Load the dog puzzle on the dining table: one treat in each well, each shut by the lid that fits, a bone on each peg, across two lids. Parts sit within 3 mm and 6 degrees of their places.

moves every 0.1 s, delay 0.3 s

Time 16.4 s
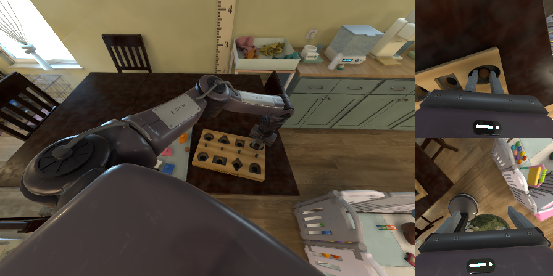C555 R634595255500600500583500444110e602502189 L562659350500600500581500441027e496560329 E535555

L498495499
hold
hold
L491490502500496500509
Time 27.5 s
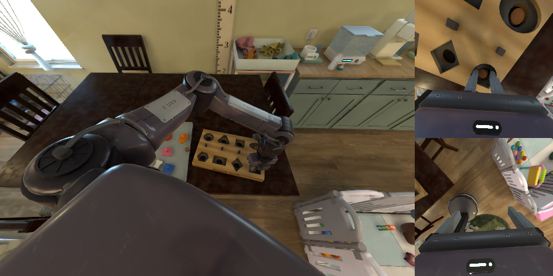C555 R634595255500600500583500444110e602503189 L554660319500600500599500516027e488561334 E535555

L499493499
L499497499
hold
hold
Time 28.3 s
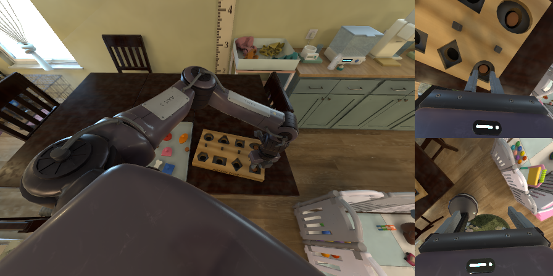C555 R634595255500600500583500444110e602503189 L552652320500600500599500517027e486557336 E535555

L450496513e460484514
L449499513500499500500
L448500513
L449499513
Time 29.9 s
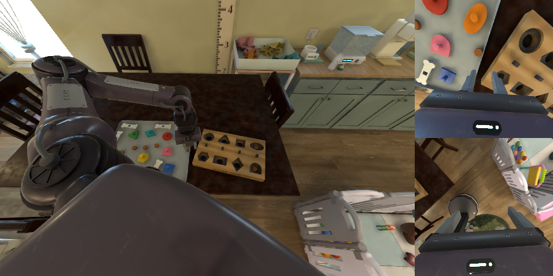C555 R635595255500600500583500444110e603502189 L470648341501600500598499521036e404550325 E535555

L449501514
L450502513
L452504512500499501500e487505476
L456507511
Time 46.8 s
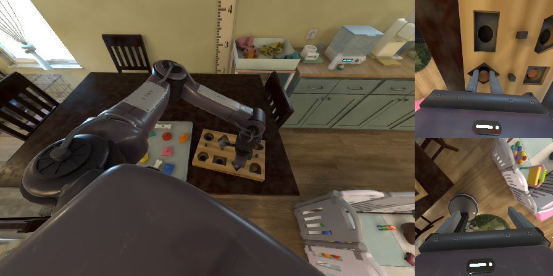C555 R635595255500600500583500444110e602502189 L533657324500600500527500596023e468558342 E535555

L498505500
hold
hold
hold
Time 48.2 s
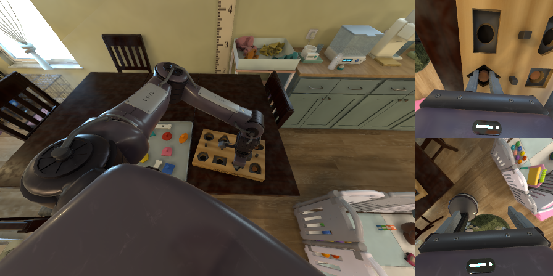C555 R635595255500600500583500444110e602502189 L533660324500600500527500596025e468559342 E535555

L498484500
L498488500
L499493500
hold
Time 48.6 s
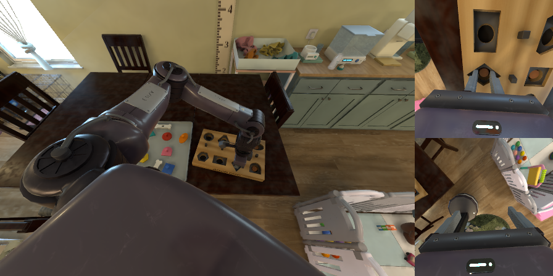C555 R635595255500600500583500444110e602502189 L532656324500600500527500596026e467557342 E535555

hold
hold
L490490501500502499510
L480482503500505499500e483485504
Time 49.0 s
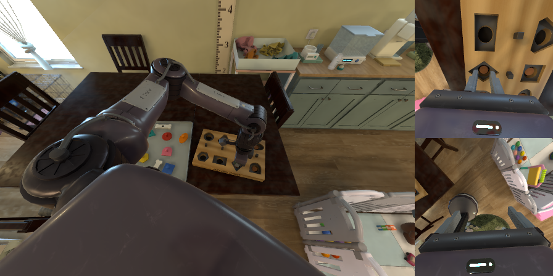C555 R635595255500600500583500444110e602502189 L533654324500600500527500596026e467557342 E535555

L467484507500505500500e469486505
L455491509500505500500e460493503
L449496511500505500500e450494501
L447499512500505500500
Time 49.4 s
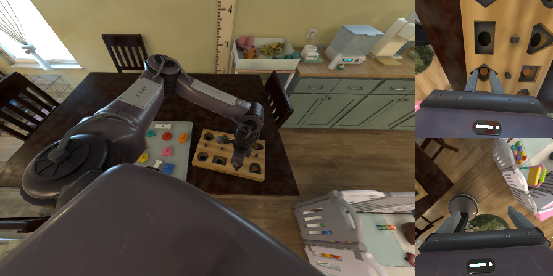C555 R635595255500600500583500444110e602502189 L527649325500600500532500595026e458552344 E535555

L446500511500506500500
L446500511500506500500
L447500511500505501500
L447500511500505501500
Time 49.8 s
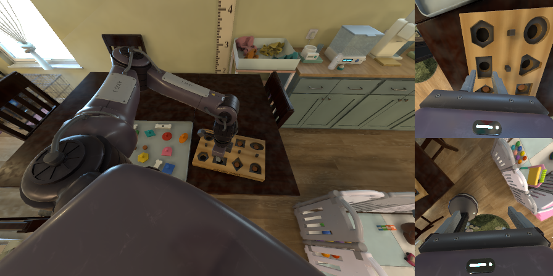C555 R635594255500600500583500444110e603502189 L506648330501600500539500592036e435550342 E535555

L446500511500505500500
L446500511500505500500
L447499511500505500500
L447499511500505500500
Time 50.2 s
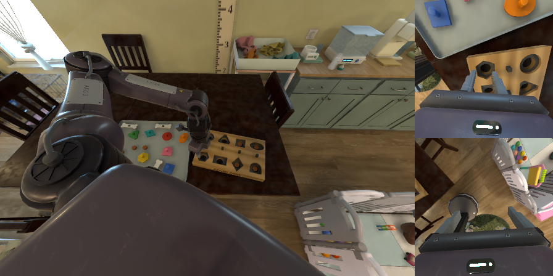C555 R635594255500600500583500444110e603502189 L482648335500600500546500589036e411550331 E535555

L447500511500505501500
L447500511500506501500
L447500511500506500500
L447500511501505500500e480504463
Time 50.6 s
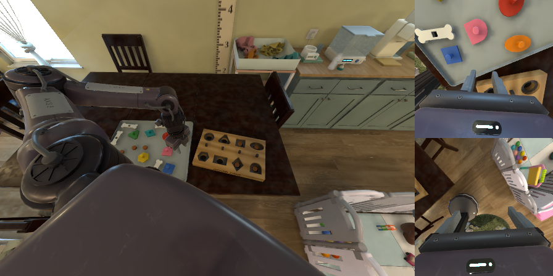C555 R635594255500600500583500444110e603502189 L459648340501600500553500585036e393551314 E535555

L448500511501505500500e486506468
L448502511500505500500
L451505510500506501500
L455508509500506501500
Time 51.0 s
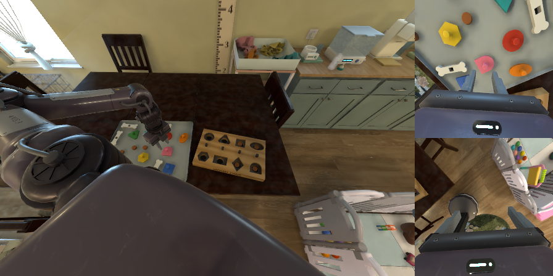C555 R635594255500600500583500444110e603502190 L436648345501600500560500580036e384553297 E535555

L465510507501505500500
L475512504501505500500e499502496
L486511502500505501500
L495507501500505500500
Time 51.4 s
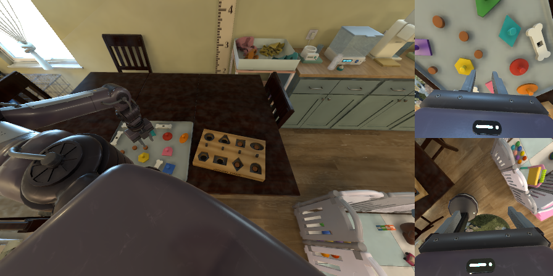C555 R635595255500600500583500444110e604502190 L415651349500600500566500575036e382552290 E535555

L499504499
hold
hold
hold
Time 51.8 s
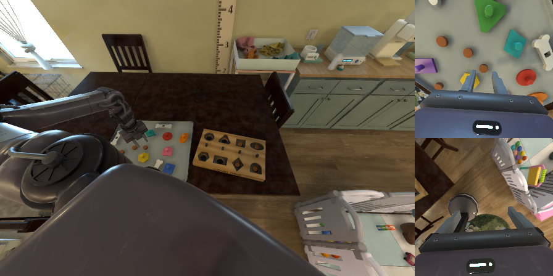C555 R635594255500600500583500444110e603502190 L410655350501600500572500570036e382552291 E535555

hold
hold
L501499498
L502499498
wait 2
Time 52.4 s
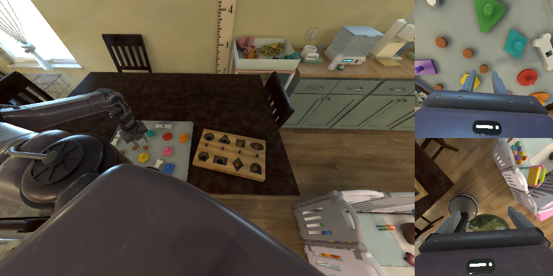C555 R635594255500600500583500444110e603502190 L410656350501600500571500570036e382552291 E535555

hold
L499507499
L499516499
L500519499
L500517499
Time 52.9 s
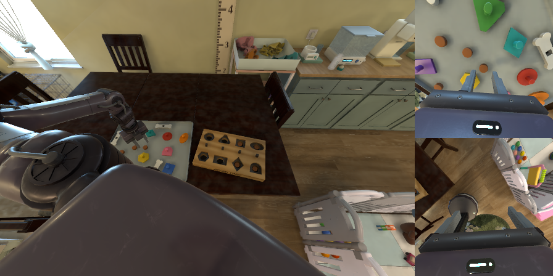C555 R635594255500600500583500444110e603502190 L410656350501600500571500570036e382552291 E535555

L500512499
L500506499
L500502498
hold
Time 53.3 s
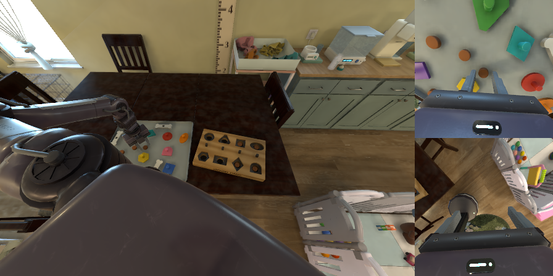C555 R635594255500600500583500444110e603502190 L410664350500600500572500570036e383552295 E535555

hold
hold
L500499499500501500485
hold
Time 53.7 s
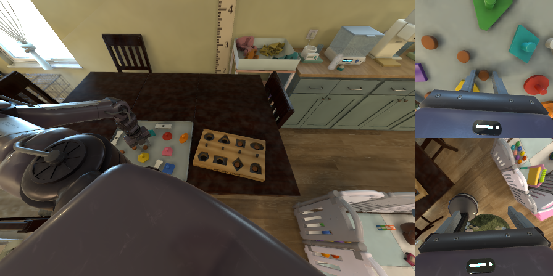C555 R635594255500600500583500444110e603502190 L410665350501600500571500570036e384552296 E535555

hold
hold
hold
hold
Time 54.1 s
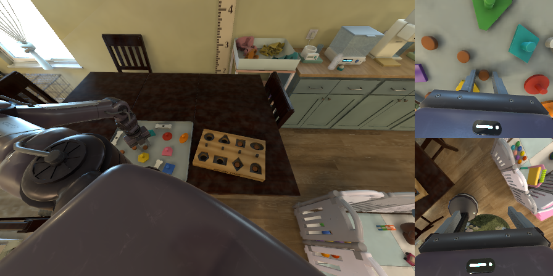C555 R635594255500600500583500444110e603502190 L410665350501600500572500569025e384552296 E535555

L500497499
L500486499
L503474499e496501489
L512465499500502500500e496502489
L523463500500505500500e499503497
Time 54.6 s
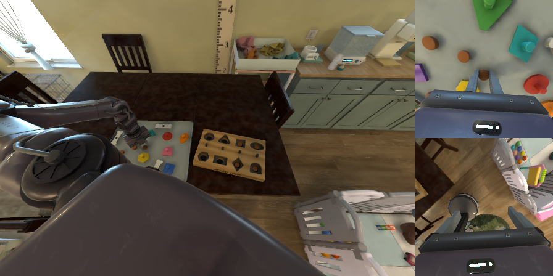C555 R635594255500600500583500444110e603502190 L410663350501600500572500569024e383552294 E535555

L535472502500507501500
L546484503500507501500
L552493504500507500500
L552498503500507500500
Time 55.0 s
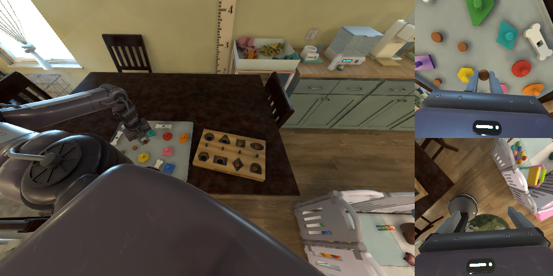C555 R635595255500600500583500444110e604503190 L420649351500600500576500565024e383553294 E535555

L551499502500507500500
L551499502500507500500
L551499502500507499500
L551499503500506499500
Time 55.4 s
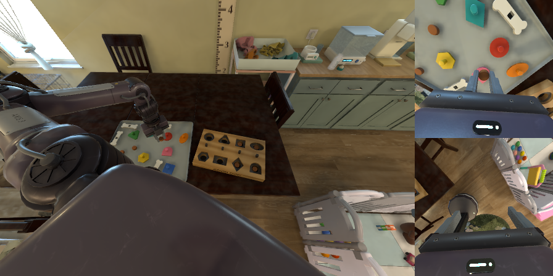C555 R635595255500600500583500444110e603502189 L442647353500600500583500556024e390552308 E535555

L552499503500506500500
L552499503500507500500
L551499503500507500500e543496532
L551499503500507499500e545495527
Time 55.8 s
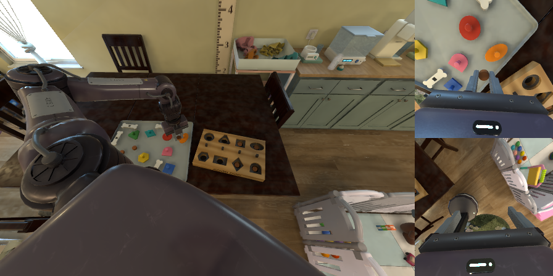C555 R635595255500600500583500444110e603502190 L465647355500600500588500548024e404550325 E535555

L551499503500507499500e547497524
L551499503501507500500
L551499503501507500500
L550500503500507500500
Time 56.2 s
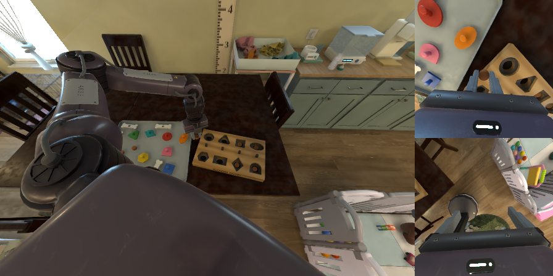C555 R635595255500600500583500444110e603502189 L488648357500600500593500538024e423549337 E535555

L548504503500507499500
L543509503500506499500
L529516501
L517519500
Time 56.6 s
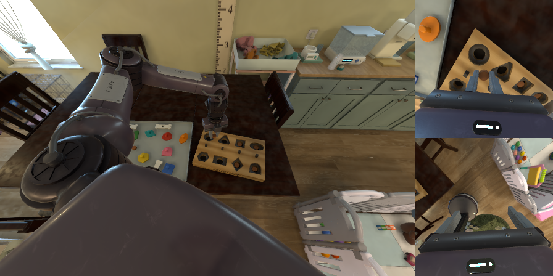C555 R635595255500600500583500444110e603503189 L510648359500600500596500528024e444550343 E535555

L506516500
L500510500
L497505500
L498501500500501500500
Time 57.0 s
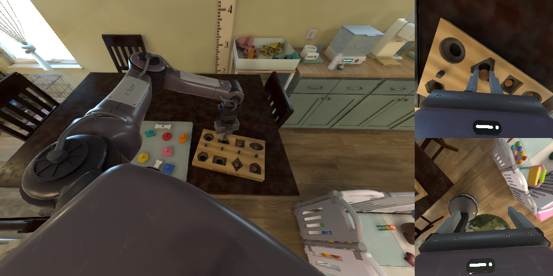C555 R635595255500600500583500444110e602503189 L519656359500600500597500525024e454555344 E535555

hold
L499499499
hold
L498500500
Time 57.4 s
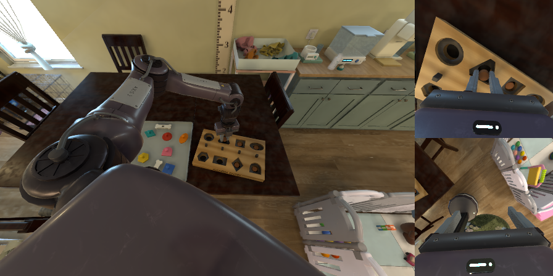C555 R635595255500600500583500444110e603503189 L520657360500600500597500524024e455555344 E535555

L499501501
L499503501
L499505500
L499505499
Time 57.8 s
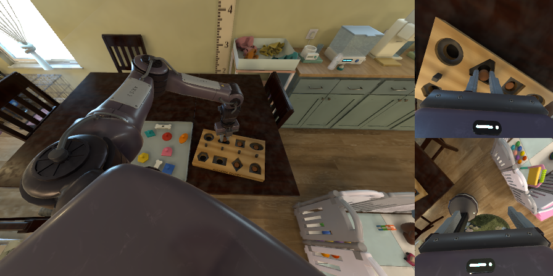C555 R635595255500600500583500444110e603503189 L519658360500600500597500524024e455555344 E535555

L499504499e506500500
L498503499
hold
hold
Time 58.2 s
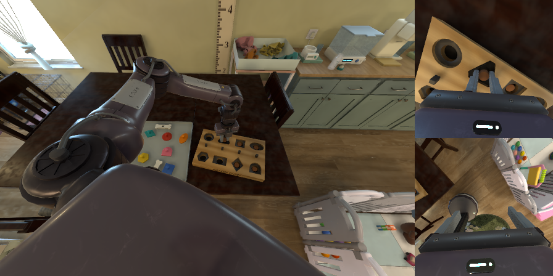C555 R635595255500600500583500444110e603503189 L520660360500600500597500524024e456556343 E535555

L499499500
L499499500501500500503
hold
hold
hold
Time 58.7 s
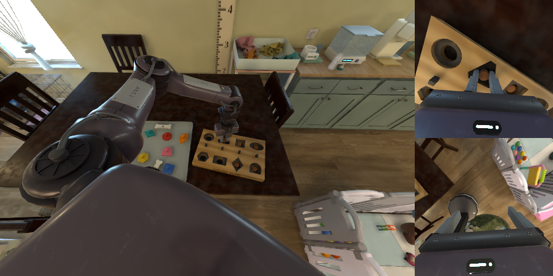C555 R635595255500600500583500444110e602502189 L519660360500600500597500524024e456556343 E535555

L499498499
L499491499
L499485499
L498486500
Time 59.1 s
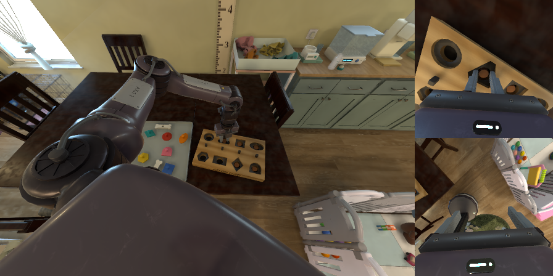C555 R635595255500600500583500444110e602502189 L519660360500600501597500524027e456556344 E535555

L498491499
L499495499
hold
hold
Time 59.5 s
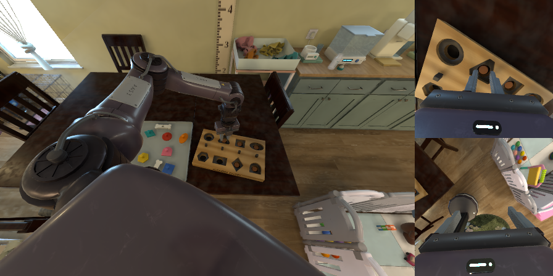C555 R635595255500600500583500444110e602502189 L519655360500600501597500524027e454553344 E535555

hold
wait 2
L497500500
hold
hold
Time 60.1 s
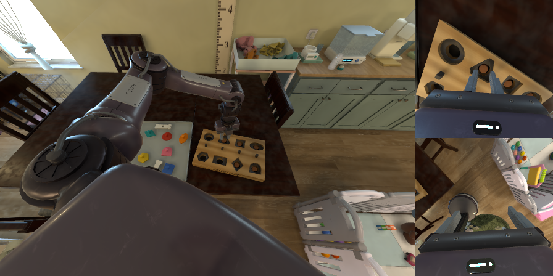C555 R635595255500600500583500444110e602502189 L519654360500600501597500524027e454553344 E535555

hold
L491490499500500500510
L481481498
L467483497
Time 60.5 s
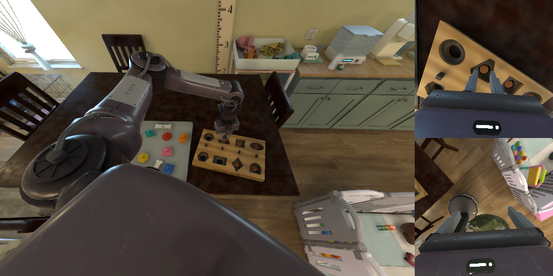C555 R635595255500600500583500444110e602502189 L519654360500600501597500524027e454553344 E535555

L454490496
L447496496
L446499496
L446500495
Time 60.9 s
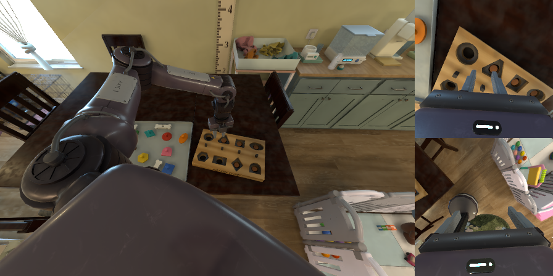C555 R635595255500600500583500444110e602502189 L506648359500600501597500524037e439550343 E535555

L446500495499500500500e455498482
L446500495e456499478
L447499496e458501474
L446500495e460502471
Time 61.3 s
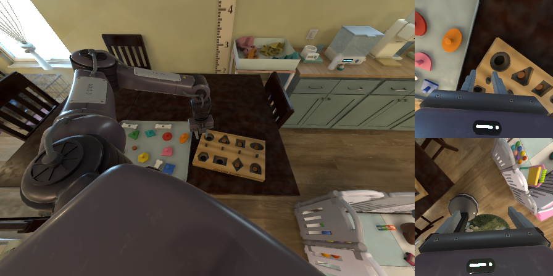C555 R635595255500600500583500444110e603503189 L483648357500600500597500524037e418549335 E535555

L446500495
L446500495
L447499495
L447499495
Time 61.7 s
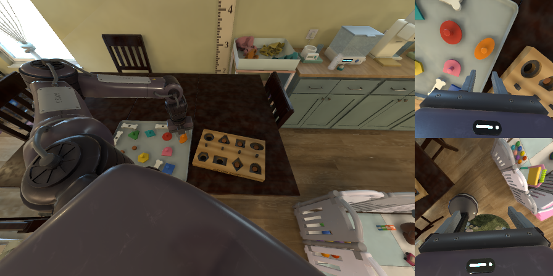C555 R635595255500600500583500444110e603503189 L459648355500600500597500524037e400550321 E535555

L447500495e477506463
L447500495e480507463
L447500495
L446500495
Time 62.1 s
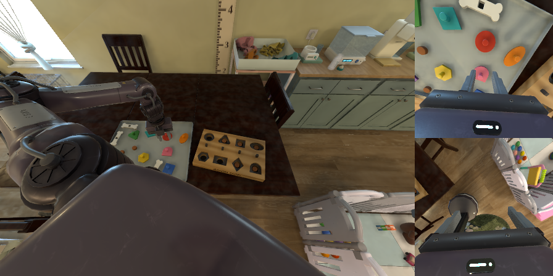C555 R635595255500600500583500444110e603502190 L436648353500600500597500524037e387552304 E535555

L447502495
L450504496e493492480
L454507496
L464510497
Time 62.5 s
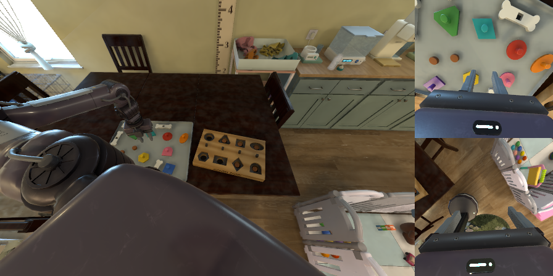C555 R635595255500600500583500444110e604503190 L413649351500600500597500524037e382554290 E535555

L475512498
L486511498
L495508498
L499504498
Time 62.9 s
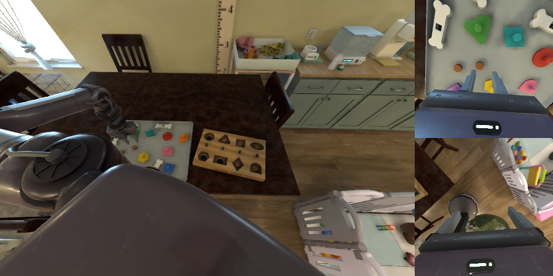C555 R635594255500600500583500444110e604502190 L396653350500600500597500524037e381550286 E535555

hold
hold
hold
hold
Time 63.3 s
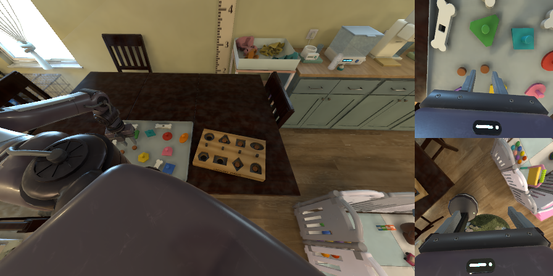C555 R635594255500600500583500444110e603502190 L395655350500600500597500524037e381550286 E535555

hold
L501499499
L502499499
hold
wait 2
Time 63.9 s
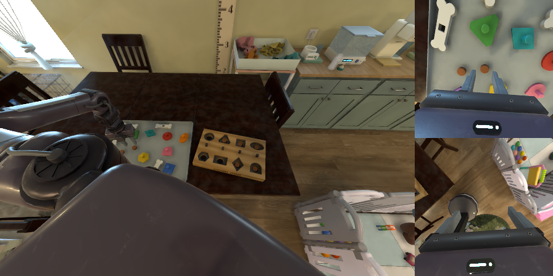C555 R635594255500600500583500444110e603502190 L395655350500600500597500524037e381550286 E535555

L501508499
L501516498
L500518498
L500516499e503505508
L500512499
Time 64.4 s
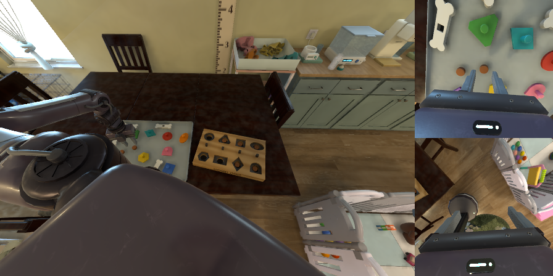C555 R635594255500600500583500444110e603502190 L395658350500600500597500524037e381551288 E535555

L500507499
hold
hold
hold
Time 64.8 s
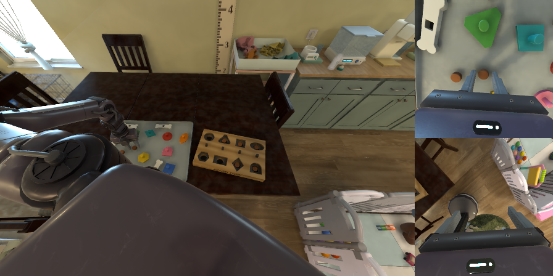C555 R635595255500600500583500444110e604502190 L396665350500600500597500524037e382552291 E535555

L500499499500500500485
hold
hold
hold
hold
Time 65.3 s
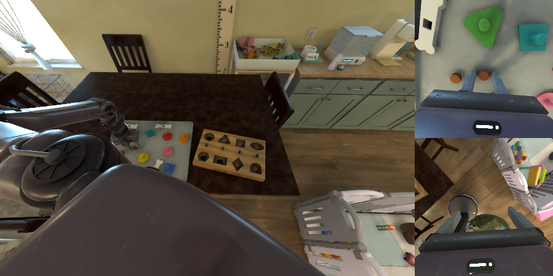C555 R635595255500600500583500444110e604502190 L395665350500600500597500524037e382552291 E535555

hold
L501492498
L501480498
L506469497
L517462496
